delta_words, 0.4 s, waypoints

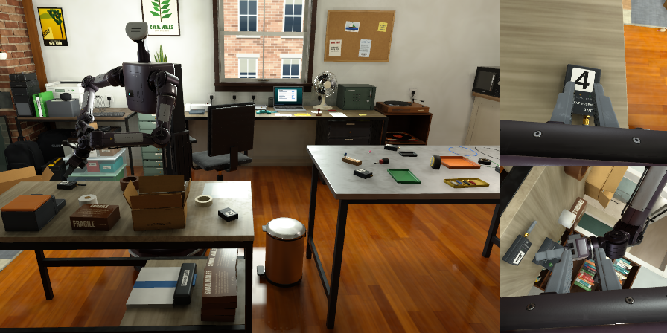R -877 539 1826, 51 20 -84, 53 -84 12, 26. L -903 636 1609, -62 78 4, 2 -3 100, 20. Base. Camera 710, 0 34 94, 100 -1 0

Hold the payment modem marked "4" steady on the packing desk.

R left 1 away 1 tipaway 0 L right 6 down 4 near 3 tipnear 2 cw 4 open 54 B500500500
